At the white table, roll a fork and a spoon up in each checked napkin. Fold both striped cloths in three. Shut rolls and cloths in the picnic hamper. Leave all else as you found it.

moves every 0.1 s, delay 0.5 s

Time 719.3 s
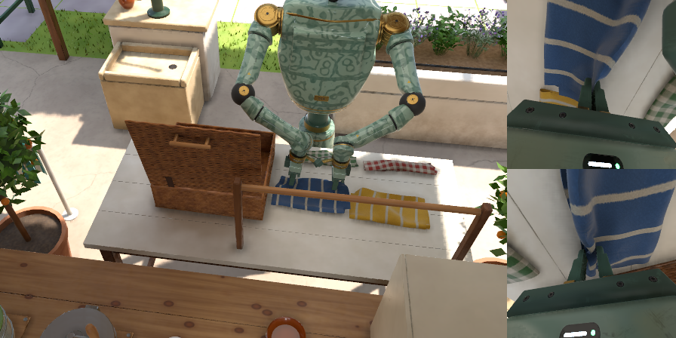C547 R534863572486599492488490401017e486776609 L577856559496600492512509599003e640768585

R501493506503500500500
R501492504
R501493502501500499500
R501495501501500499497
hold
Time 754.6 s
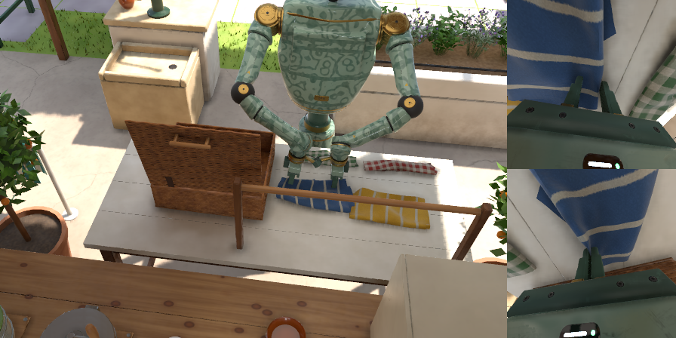C547 R533860569487599493488492401002e485773608 L580865573500600500514500599032e640773588

hold
L501501501501500500494
hold
L500502501500500500497
hold
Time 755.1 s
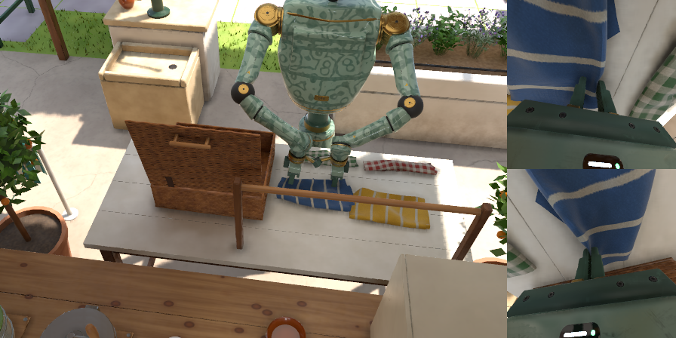C547 R533860569487599493488491401002e485773608 L580865573500600500514500599016e640773588

L501502502500500500497
hold
hold
L500501501
hold
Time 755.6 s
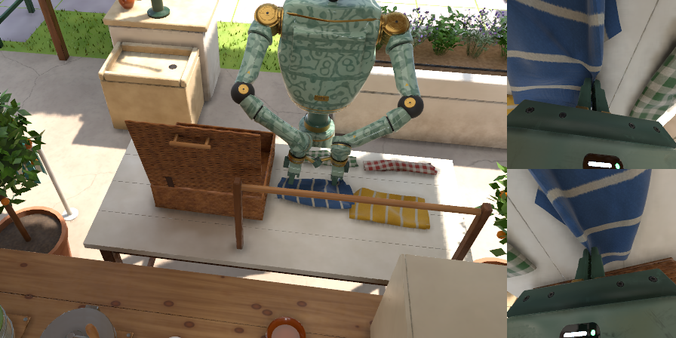C547 R533860569487599493488492401002e485773608 L580865573500600500514500599005e640772588

L501502501501500500504
hold
hold
L500501501
hold
L501502501
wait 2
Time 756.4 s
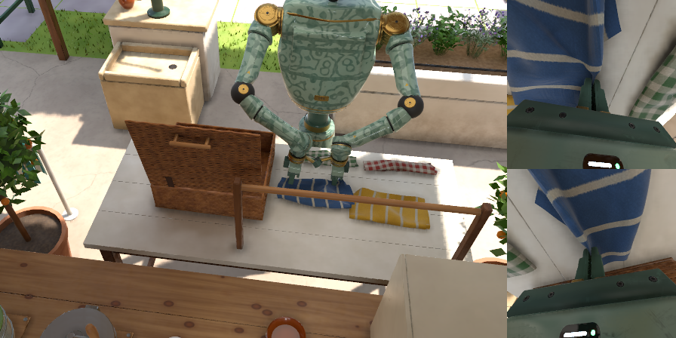C547 R533860569487599493488492401002e485773608 L580865573500600500513500599004e641772588

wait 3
L500501501
hold
L501502501
hold
hold
R500496500 L500495498499500499500
R500492499 L500487494498500499500
R500487498500499499500 L500479489497500499500
R500484498500499498500 L500474486496500500500
R500481496499500498500 L500472485496500500500
R499479495499500498500 L500472485496500499500
R498478495498500498500 L499472485496500500500
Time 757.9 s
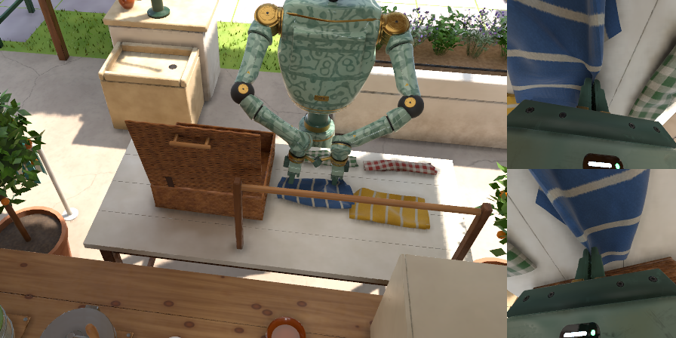C547 R533859568487599493488491401002e485773608 L580864573500600500513500599004e641772588

R498477493497500497500 L499472484496500501500
R498475492496500497500 L499473484496500501500
R498473491496500497500 L499473484496500501500
R496473491497500497500 L499474485496500501500
R496475491497499498500 L500477485497500501500
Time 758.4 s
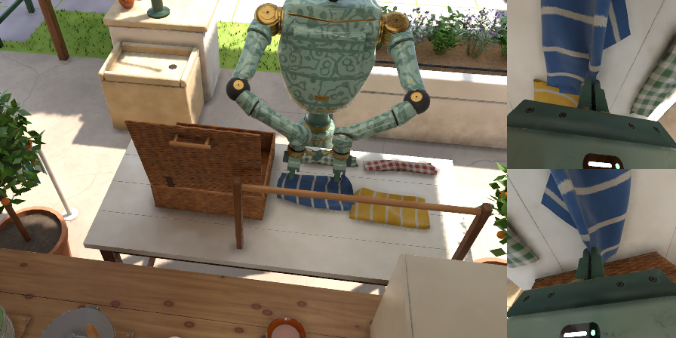C547 R533850566490599492488491401002e481769606 L580851566501600493513507599004e643764584

R497481493498500499500 L500483489498500501500
R498487495499500499500 L500489493498500500500
R498494498 L500495497
hold
L501500500
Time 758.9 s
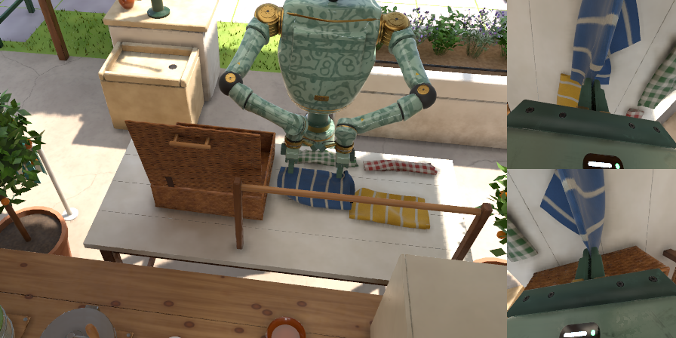C547 R531835561496599485487484402002e474762606 L579835556499599485513515598004e646756581

hold
hold
hold
hold
hold
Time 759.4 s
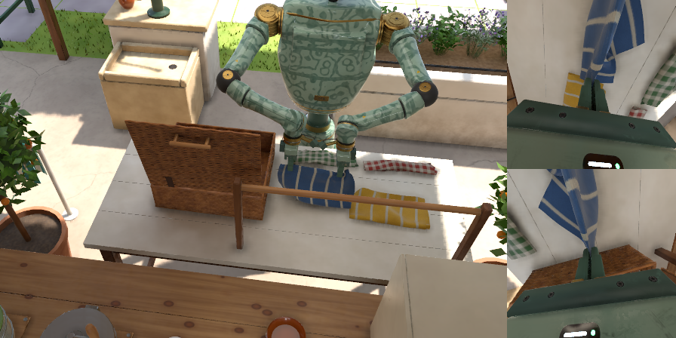C547 R531830559498599483488483402002e472759606 L579831553498599483513517598004e646753581

hold
hold
R500499501499500500500 L501499500
R500491500 L500491499499499500500
R500482499498501501500 L500481498498499500500
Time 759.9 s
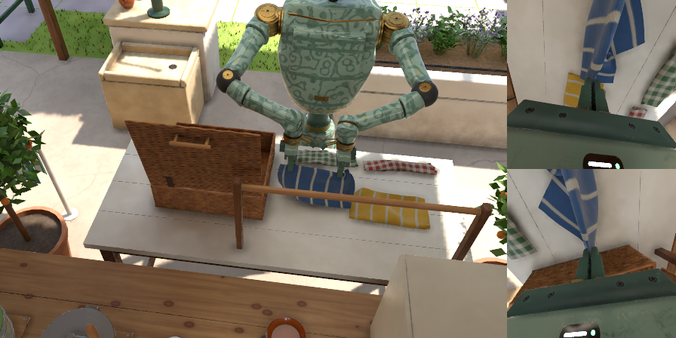C547 R531830559498599483488483402002e472759606 L579831553498599483513517598004e646753581

R501473498497501501500 L500471498497500500500
R501466498496500501500 L499464498496500501500
R500461497495500501500 L499461498495500501500
R499461497495500500500 L500461498495500500500
R499461498495500500500 L500461498495500500500
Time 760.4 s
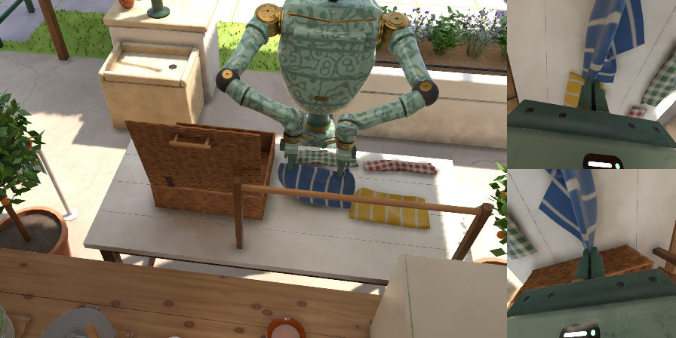C547 R531828559498598482487482403002e472758606 L578828553498598482512518598004e647752580

R499461499495500501500e495474498 L499461498495500501500
R500461500495500501500 L500461500495500500500
R501461502496500501500 L501461503496500500500
R500461506496500501500 L501461506496500500500
R500462509496500501500 L501462509496500500500
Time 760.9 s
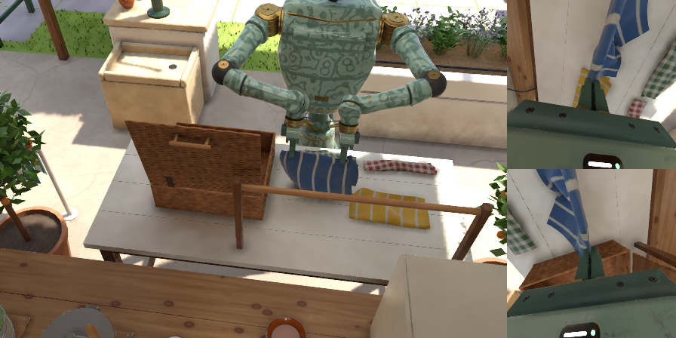C547 R531808557497596473487473405002e469749605 L578808551497596474512527596004e650741579

R501463512497500501500 L501463511497500500500
R502463513497500501500 L502463512497500500500
R501464512497500501500 L502463512496500500500
R501463511496500501500 L502463512496500501500
R501462511496500501500 L502462511497500501500
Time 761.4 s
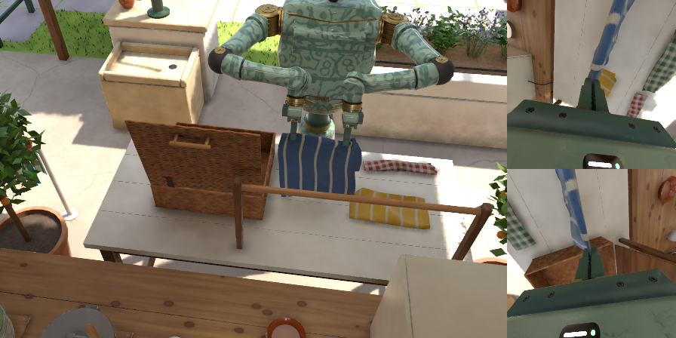C547 R531787558496593465488464407002e466735605 L578787552496594465512535593003e652728580

R501463510496500501500 L502462510497500500500
R501464510497500501500 L501464509496500500500
R501467509497500500500 L501467509496500500500
R500475507498500500500 L501475507
R500484504498500501500 L501484505499500500500
